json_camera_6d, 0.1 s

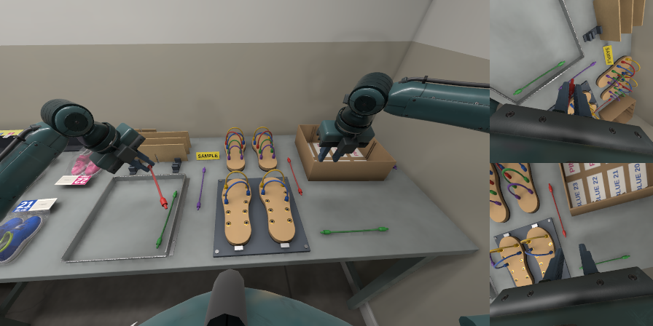R 235 -17 533, 0 54 84, 100 1 0, 30. L -276 6 537, 27 44 86, 56 -80 23, 11. Base. Camera 540, 0 -75 -66
{"right": {"position": [0.235, -0.017, 0.533], "rotation": [0.014, -0.842, 0.539, 1.000, 0.014, -0.004], "gripper": 0.030}, "left": {"position": [-0.276, 0.006, 0.537], "rotation": [-0.782, -0.421, 0.460, 0.562, -0.795, 0.227], "gripper": 0.011}, "base": [0.000, 0.000, 0.000]}

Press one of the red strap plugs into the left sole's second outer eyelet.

{"right": {"position": [0.235, -0.017, 0.533], "rotation": [0.014, -0.842, 0.539, 1.000, 0.014, -0.004], "gripper": 0.030}, "left": {"position": [-0.224, 0.014, 0.542], "rotation": [-0.868, -0.066, 0.493, 0.270, -0.895, 0.356], "gripper": 0.000}, "base": [0.000, 0.000, 0.000]}
